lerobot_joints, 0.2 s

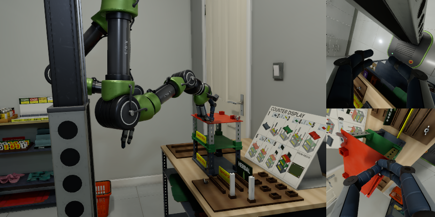R joints -41 -13 122 -13 -42 -164, 437 57 261, 38 27 -89, -78 -43 -46, 0, tips 0 -7 144, 12 3 145, -12 7 145. L joints -3 -52 132 1 -98 -84, 74 129 163, -21 -64 -74, -24 76 -60, 32, tips 0 25 145, 12 -24 147, -12 -24 146. Torso joints 786. Base. Camera 23 -1069 474, 18 97 -14, 98 -19 -3
{"right_j1.pos": -40.7, "right_j2.pos": -13.3, "right_j3.pos": 121.6, "right_j4.pos": -12.9, "right_j5.pos": -41.8, "right_j6.pos": -164.1, "right_grip.pos": 0, "right_thumb_x.pos": 0.0, "right_thumb_y.pos": -6.9, "right_thumb_z.pos": 143.8, "right_index_x.pos": 11.5, "right_index_y.pos": 3.1, "right_index_z.pos": 144.7, "right_middle_x.pos": -11.5, "right_middle_y.pos": 7.0, "right_middle_z.pos": 144.8, "left_j1.pos": -2.5, "left_j2.pos": -51.9, "left_j3.pos": 131.8, "left_j4.pos": 0.9, "left_j5.pos": -98.5, "left_j6.pos": -84.3, "left_grip.pos": 25, "left_thumb_x.pos": 0.0, "left_thumb_y.pos": 25.3, "left_thumb_z.pos": 145.3, "left_index_x.pos": 11.5, "left_index_y.pos": -23.6, "left_index_z.pos": 146.6, "left_middle_x.pos": -11.5, "left_middle_y.pos": -24.2, "left_middle_z.pos": 146.4, "t1.pos": 786.4, "forward.pos": 0.0, "left.pos": 0.0, "turn_left.pos": 0.0}

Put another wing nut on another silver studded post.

{"right_j1.pos": -40.8, "right_j2.pos": -13.6, "right_j3.pos": 121.5, "right_j4.pos": -13.1, "right_j5.pos": -41.5, "right_j6.pos": -163.9, "right_grip.pos": 0, "right_thumb_x.pos": 0.0, "right_thumb_y.pos": 10.0, "right_thumb_z.pos": 134.7, "right_index_x.pos": 11.5, "right_index_y.pos": -8.0, "right_index_z.pos": 139.2, "right_middle_x.pos": -11.5, "right_middle_y.pos": -5.1, "right_middle_z.pos": 139.2, "left_j1.pos": -2.5, "left_j2.pos": -51.9, "left_j3.pos": 131.8, "left_j4.pos": 0.9, "left_j5.pos": -98.5, "left_j6.pos": -84.3, "left_grip.pos": 26, "left_thumb_x.pos": 0.0, "left_thumb_y.pos": 24.8, "left_thumb_z.pos": 145.0, "left_index_x.pos": 11.5, "left_index_y.pos": -23.4, "left_index_z.pos": 145.9, "left_middle_x.pos": -11.5, "left_middle_y.pos": -24.3, "left_middle_z.pos": 146.3, "t1.pos": 786.3, "forward.pos": 0.0, "left.pos": 0.2, "turn_left.pos": 0.0}
